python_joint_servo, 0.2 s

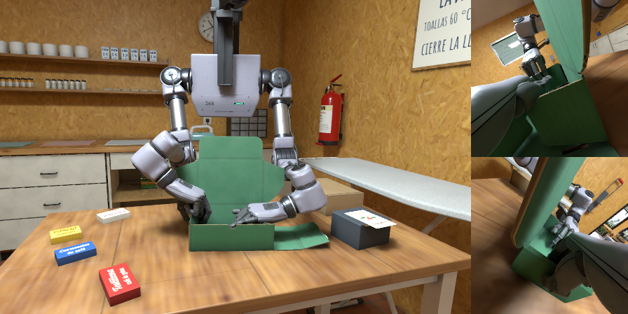R joints 27 -12 84 34 -106 -77, 513 -61 49, -1 11 -99, -6 99 11, 15, tips 14 32 123, 22 61 124, 5 61 123, -12 44 58, -27 38 54. L joints 21 3 77 68 -91 -71, 503 85 10, -7 -48 -87, -20 86 -46, 0, tips 53 -98 84, 23 -78 125, 5 -66 126, -13 -68 122, -44 -122 86. Torso joints 458. Base. Camera 1299 66 380, -98 -2 -17, -2 100 2
right.servo_j([0.466, -0.203, 1.460, 0.598, -1.859, -1.348])
right.gripper.move(0.015)
right.move_thumb(0.014, 0.032, 0.123)
right.move_index(0.022, 0.061, 0.124)
right.move_middle(0.005, 0.061, 0.123)
right.move_ring(-0.012, 0.044, 0.058)
right.move_little(-0.027, 0.038, 0.054)
left.servo_j([0.368, 0.049, 1.347, 1.180, -1.582, -1.238])
left.gripper.move(0.000)
left.move_thumb(0.053, -0.098, 0.084)
left.move_index(0.023, -0.078, 0.125)
left.move_middle(0.005, -0.066, 0.126)
left.move_ring(-0.013, -0.068, 0.122)
left.move_little(-0.044, -0.122, 0.086)
torso.move(0.458)
base.move(0.000, 0.000, 0.000)

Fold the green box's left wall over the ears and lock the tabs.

right.servo_j([0.469, -0.205, 1.459, 0.581, -1.872, -1.344])
right.gripper.move(0.000)
right.move_thumb(0.019, 0.063, 0.109)
right.move_index(0.021, 0.049, 0.120)
right.move_middle(0.005, 0.051, 0.120)
right.move_ring(-0.012, 0.043, 0.057)
right.move_little(-0.027, 0.039, 0.052)
left.servo_j([0.360, 0.045, 1.333, 1.175, -1.582, -1.238])
left.move_middle(0.005, -0.067, 0.126)
